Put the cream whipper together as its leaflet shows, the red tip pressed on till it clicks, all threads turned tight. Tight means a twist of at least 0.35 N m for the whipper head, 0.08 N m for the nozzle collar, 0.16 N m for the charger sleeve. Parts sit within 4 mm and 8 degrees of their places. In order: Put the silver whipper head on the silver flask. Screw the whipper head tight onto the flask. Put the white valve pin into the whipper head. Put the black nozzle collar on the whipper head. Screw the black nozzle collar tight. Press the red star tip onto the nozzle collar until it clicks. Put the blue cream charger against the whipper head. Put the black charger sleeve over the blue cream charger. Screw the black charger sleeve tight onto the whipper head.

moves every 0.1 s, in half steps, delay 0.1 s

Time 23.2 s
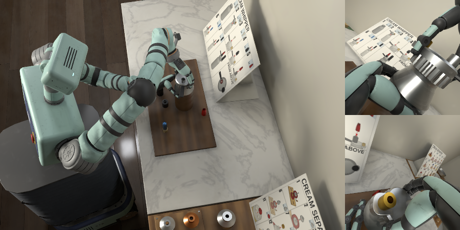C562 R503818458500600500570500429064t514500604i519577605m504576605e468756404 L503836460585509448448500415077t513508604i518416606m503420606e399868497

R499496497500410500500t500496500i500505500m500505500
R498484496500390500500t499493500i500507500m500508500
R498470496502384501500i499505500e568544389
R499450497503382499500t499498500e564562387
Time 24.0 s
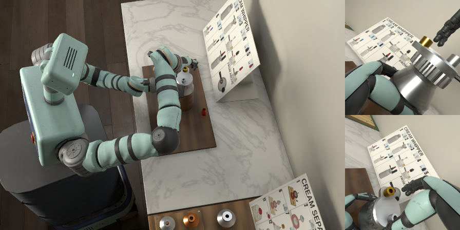C562 R503806458500600499573500568079t513493604i518585605m504585605e486768369 L503836460585509448448500415077t513508604i518416606m503420606e399868497

R501494498502384501500
R500496500502384501500
R499498502502382501500
R499500502501384503500
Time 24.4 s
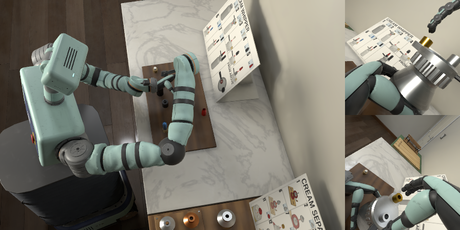C562 R503805458501600500495500600079t513494604i518585605m504585605e491783366 L503836459585509448448500415077t512508604i518416606m503420606e399868497

R496502502501386503500
R496510502502408501500
R497520501500438500500
R497524498498452499500
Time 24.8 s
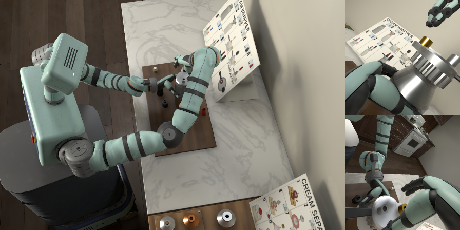C562 R503807458499600501428499570079t513494604i518585605m504585605e490788382 L503836460585509448448499415077t512508604i518416606m503420606e399868496

R496524499498454499500e482518560
R496524499498456499500e477544576
R496534499498470499500e482550557
R497540501e493536522
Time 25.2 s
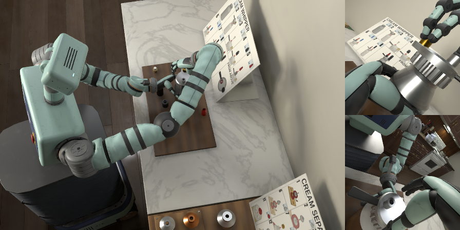C562 R503813458499600501409499542079t513494604i518585605m504585605e487793395 L503836460585509448448499415077t512508604i518416606m503420606e399868496

R497524498e498518503
R498508496
R498498496500500500500 Li500519503
hold
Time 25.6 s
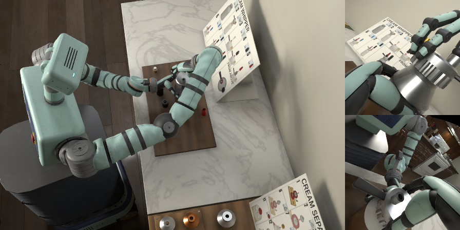C562 R503818458500600500409500540079t513494604i518585605m504585605e486798397 L503836460585509448448499415077t512508604i518416606m503420606e399868496

Rt500501500i500498500m500499500
R496498499t500505500i500494500m500495500
hold
Rt500504500i500495500m500495500
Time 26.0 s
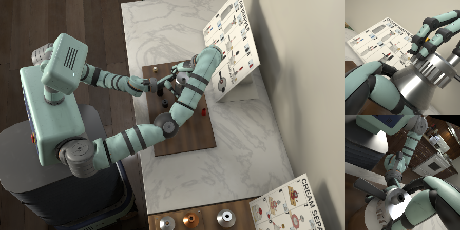C562 R503818458499600500409499540072t513497605i518580605m504582605e486798397 L503836460585509448448499415077t512508604i518416606m503420606e399868497

Rt500504500i500495500m500495500
Rt500504500i500494500m500495500
Rt500499500i500494500m500495500
Ri500500501m500495500
